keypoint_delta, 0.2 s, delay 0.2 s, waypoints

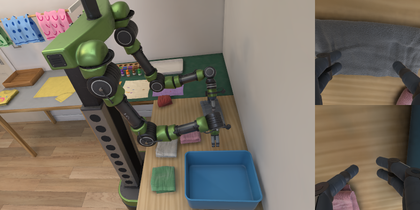R 159 990 741, 3 100 -8, -9 -7 -99, 30, tips 0 -24 146, 12 23 147, -12 23 147. L 200 998 1034, 0 100 0, -2 0 -100, 87, tips 0 53 146, 12 -52 147, -12 -52 147. Base. Camera 1062, -11 66 74, 99 17 0

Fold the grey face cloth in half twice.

R500500500500500505499500496t500500500i500500500m500500500 L498534495501499495501500504t500500500i500500500m500500500 B500500500
